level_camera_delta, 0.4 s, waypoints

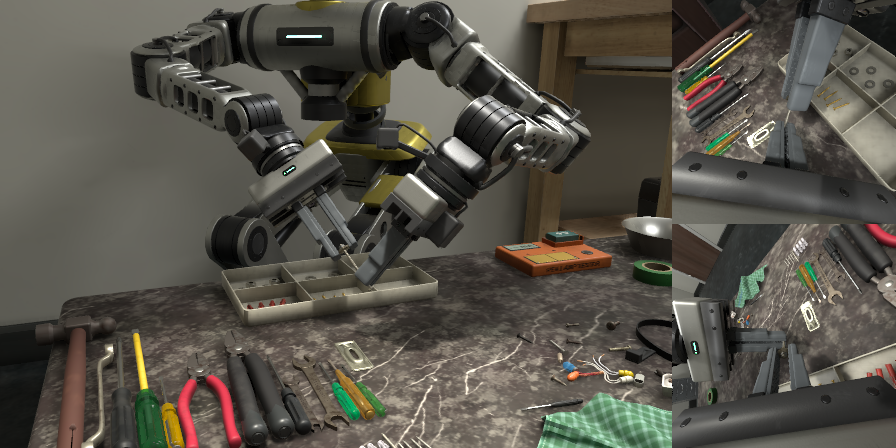R 6 217 680, 55 66 -52, -82 54 -18, 13. L 40 243 652, -62 79 -2, 40 34 85, 2. Camera 739, 0 27 96, 100 0 0

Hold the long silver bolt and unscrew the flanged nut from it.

R499500499473468526487 L500500501500500500498
